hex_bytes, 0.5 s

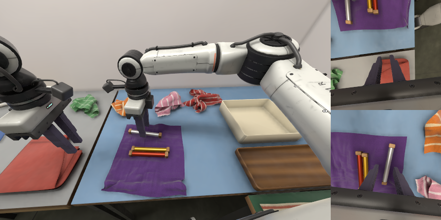R -84 379 307, 0 100 -1, 13 1 99, 44. L -277 319 198, 0 100 0, 6 0 -100, 24. Base. Head -15 42. Camera 427, 0 67 74, 100 0 0

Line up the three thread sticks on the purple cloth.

81D8288367F9817823A75800800800800800800CFE800800800800800
